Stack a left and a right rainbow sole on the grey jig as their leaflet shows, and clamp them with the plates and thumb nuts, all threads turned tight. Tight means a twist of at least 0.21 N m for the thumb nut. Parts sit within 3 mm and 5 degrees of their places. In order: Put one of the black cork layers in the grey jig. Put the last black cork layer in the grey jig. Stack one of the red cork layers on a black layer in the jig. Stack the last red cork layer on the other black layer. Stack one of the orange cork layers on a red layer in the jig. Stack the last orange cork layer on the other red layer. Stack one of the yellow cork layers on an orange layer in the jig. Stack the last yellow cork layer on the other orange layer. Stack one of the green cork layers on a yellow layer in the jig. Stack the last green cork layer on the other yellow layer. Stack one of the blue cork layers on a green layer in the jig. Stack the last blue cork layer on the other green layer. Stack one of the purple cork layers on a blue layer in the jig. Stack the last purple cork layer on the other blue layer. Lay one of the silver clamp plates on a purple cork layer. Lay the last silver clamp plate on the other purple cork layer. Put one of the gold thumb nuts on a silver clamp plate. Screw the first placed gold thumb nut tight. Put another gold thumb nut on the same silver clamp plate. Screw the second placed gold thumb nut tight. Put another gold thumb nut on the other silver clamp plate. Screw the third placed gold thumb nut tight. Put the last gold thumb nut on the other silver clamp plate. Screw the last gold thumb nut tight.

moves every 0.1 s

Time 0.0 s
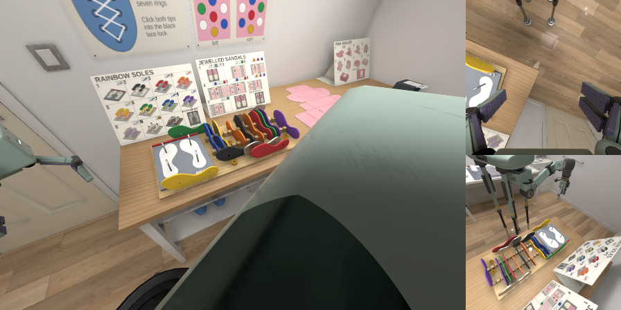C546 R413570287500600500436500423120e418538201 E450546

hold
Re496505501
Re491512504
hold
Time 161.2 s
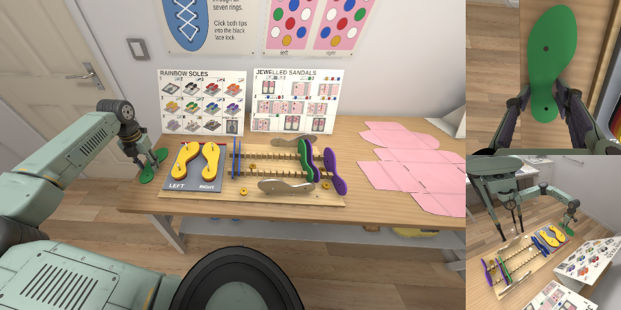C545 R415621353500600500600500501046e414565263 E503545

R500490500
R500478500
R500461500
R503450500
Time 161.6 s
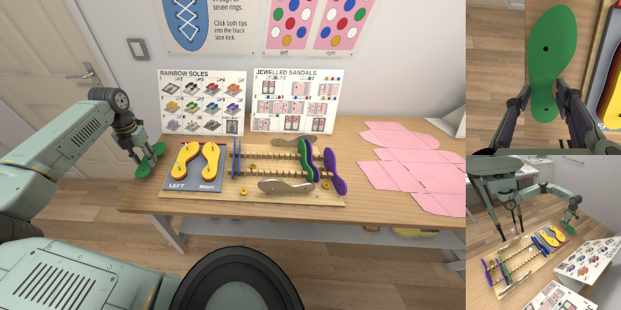C545 R415609353500600500600500501046e415561263 E503545

R515449500500501500500
R530458500500502500500
R547477499499503500500
R558492499500503500500
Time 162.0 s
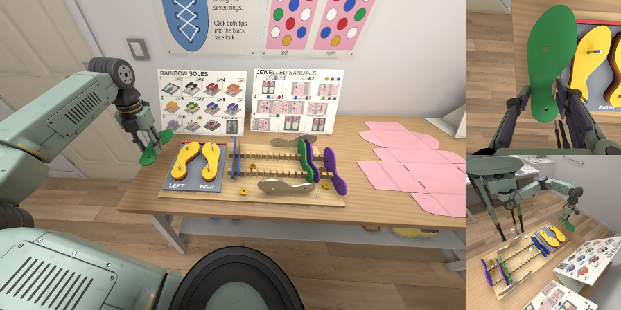C545 R430595353499600500600501498046e418552265 E503545

R560500499500503499500
R552502499500503499500
R537506499
R521510500
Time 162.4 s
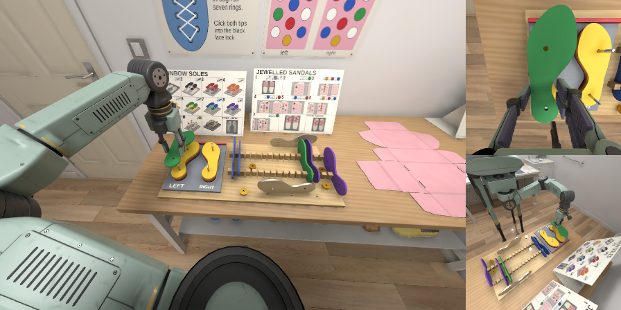C545 R449596352499600500600501495046e419549268 E503545

R508508500
R502503500
hold
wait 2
R500504500500502500500
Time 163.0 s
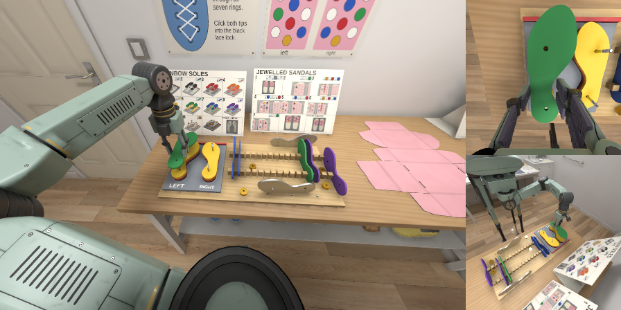C545 R451598352500600500600500495046e419550269 E503545

R500508499
R500511499
R500512499500501500500
R500512500
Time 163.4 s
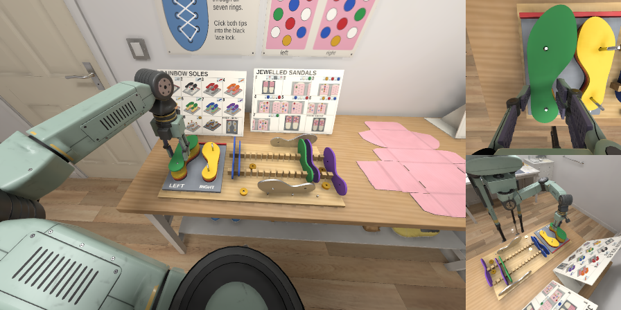C545 R451602352500600500600500493046e418552269 E503545

R500510500
R500506500
hold
hold
hold
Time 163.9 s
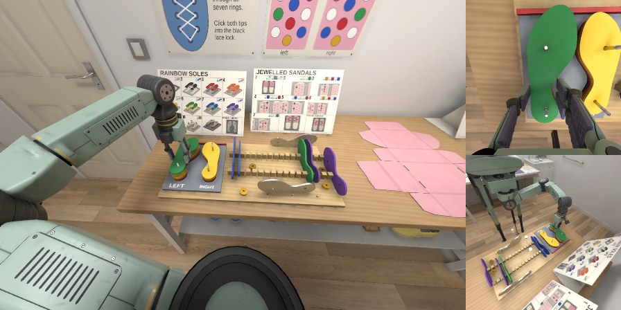C545 R451605352500600500600500492046e418554269 E503545

R500505500
R500509500
R500511500
R500508500
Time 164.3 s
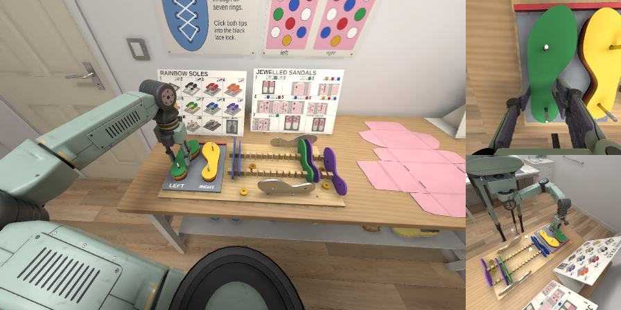C545 R451608352500600500600500492046e417555269 E503545

R500505500
hold
hold
R500501500500500500510
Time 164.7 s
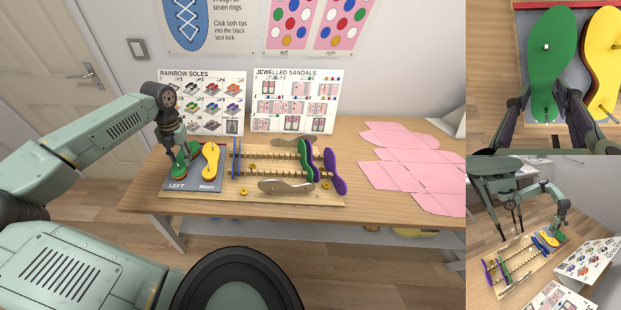C545 R451609352500600500600500492046e417556269 E503545

hold
hold
hold
hold
hold
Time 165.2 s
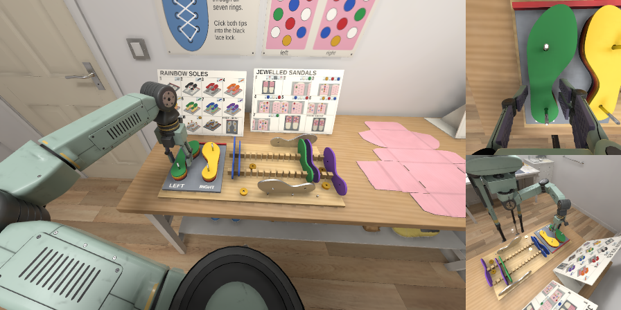C545 R451609352500600500600500492056e417556269 E503545

R500490500
R500478500500500500460
R505462501500500500460
R513455502500500500460e509480508
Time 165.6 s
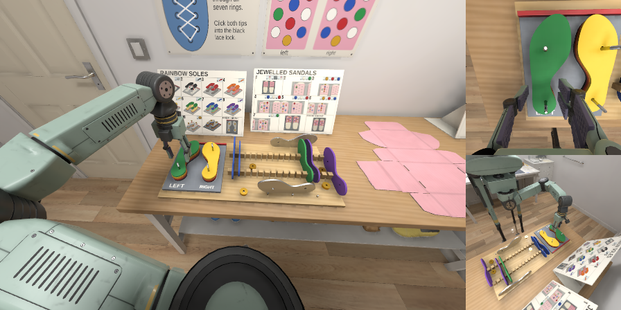C545 R451600352500600500600500493050e419551269 E503545

R533467505500500500461e511484517
R552484507
R561497508
R563500508
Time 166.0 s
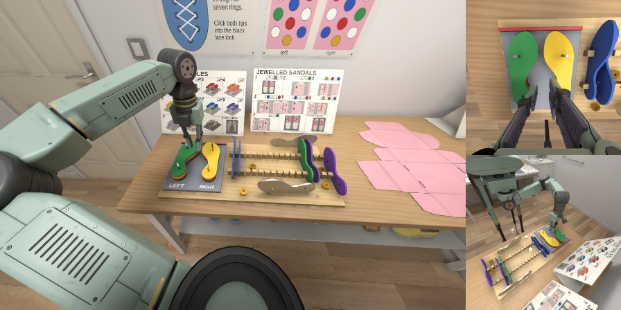C545 R470591355499600500600501493016e424545279 E503545

R562500508500499499500
R562500508e522499539
R562500508e524507543
R564501509e529504543
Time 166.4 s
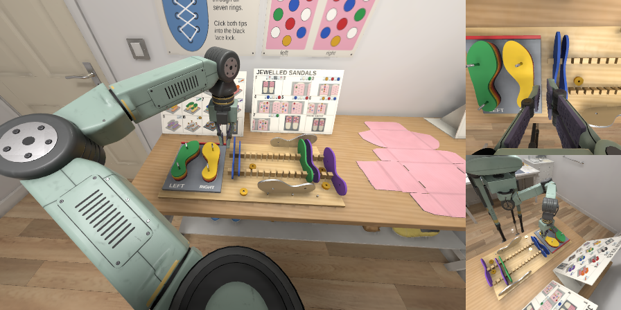C545 R497591358500600500600500493012e434544295 E503545

R563500509e535496539
R563500508
R562500508e540500536
R561500508e542510538
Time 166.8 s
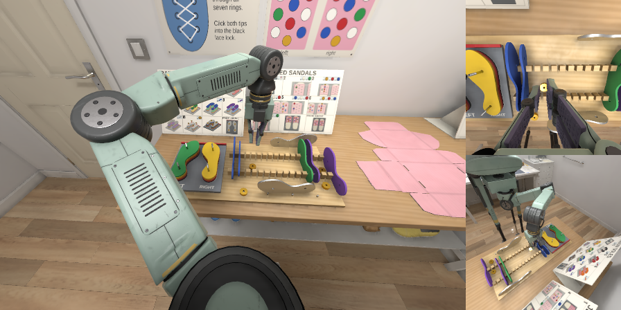C545 R524591362500600500600500493012e450543312 E503545

R562501509e545508534
R563500508e550502529
R563500508
R561500508501499500500
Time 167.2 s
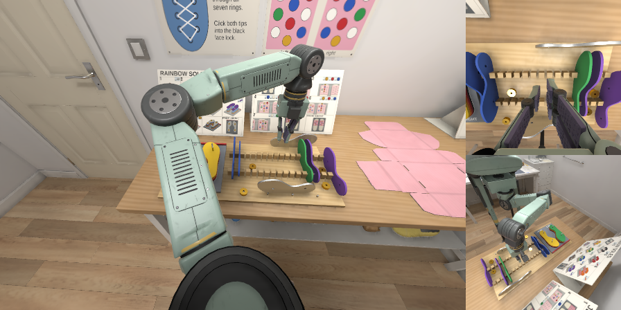C545 R551591365500600499600500493012e472545325 E503545

R558502508
R552505507
R534511505
R515515503
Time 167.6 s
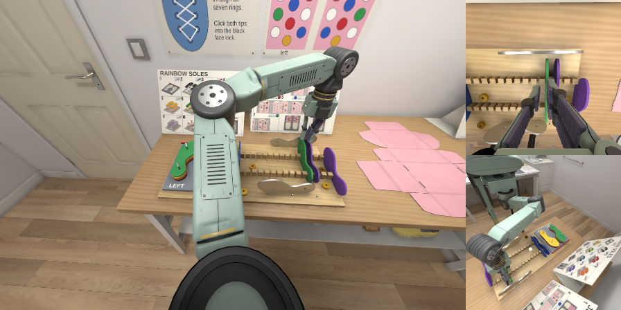C545 R572594368499600499600501494012e491546330 E503545

R503511502
hold
hold
hold
hold
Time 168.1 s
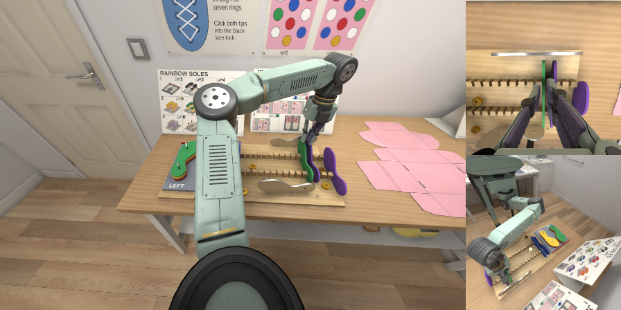C545 R573596368500600500600500494012e492547331 E503545

hold
hold
R499504500
R499508500
R499512501
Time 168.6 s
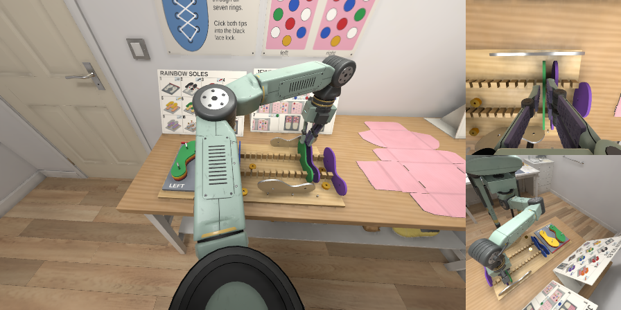C545 R572599368500600500600500494012e491548331 E503545

R500514501
R500513500
R500511499
R500506500
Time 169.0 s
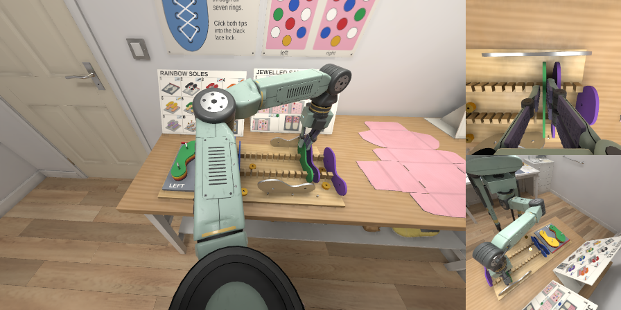C545 R572604368500600500600500494011e490550332 E503545

R500502500
hold
R500500500500500500488
hold
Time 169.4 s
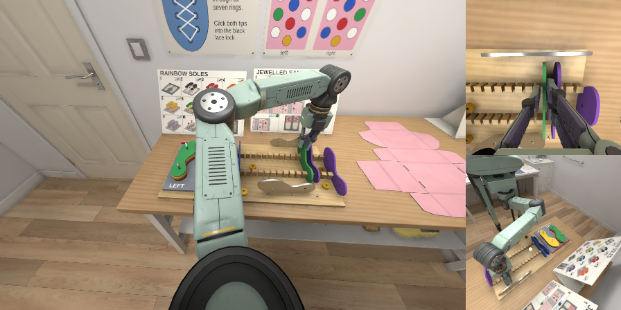C545 R572604368500600500600500494008e490550332 E503545

R500500500
hold
hold
hold
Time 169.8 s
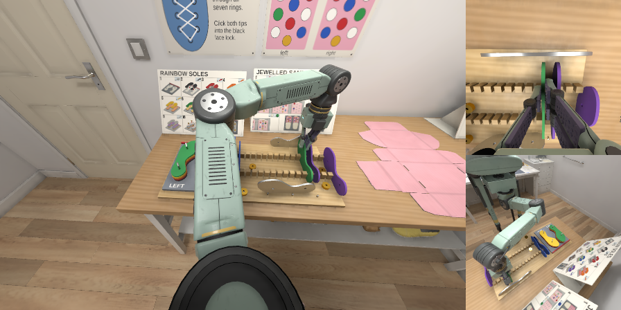C545 R572604368500600500600500494006e490550332 E503545

hold
hold
R500488500
R500475500
R500460500
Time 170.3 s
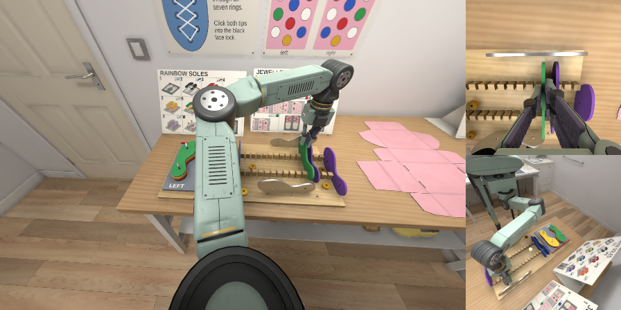C545 R572599368500600500600500494005e491548331 E503545

R500453500
R500458500
R500473500
R500487500
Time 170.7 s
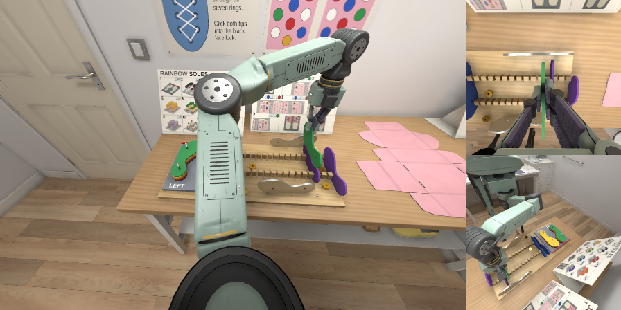C545 R572582368500600500600500494005e494541328 E503545

hold
hold
hold
R500499500
R498497500
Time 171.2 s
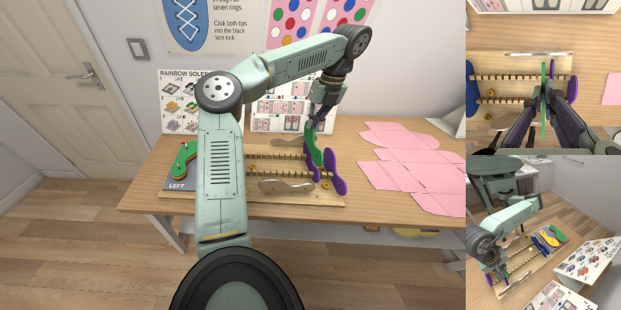C545 R572581368500600500600500494005e494540328 E503545

R489497500500500499500
R476499500500500498500
R459500501499500497500
R445500501499500497500
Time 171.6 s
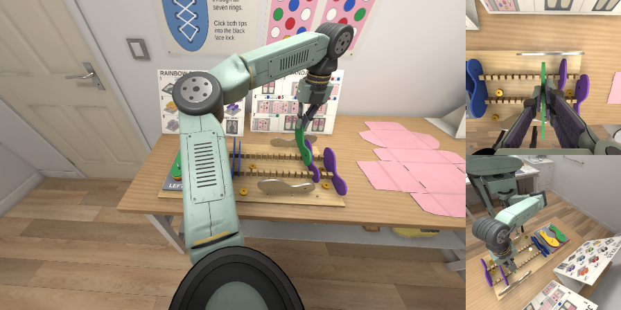C545 R559581369503600500600497494005e484540326 E503545

R437500501499500497500
R435500501499500497500e446509483
R434500502499500497500e448512480
R432500502499500497500
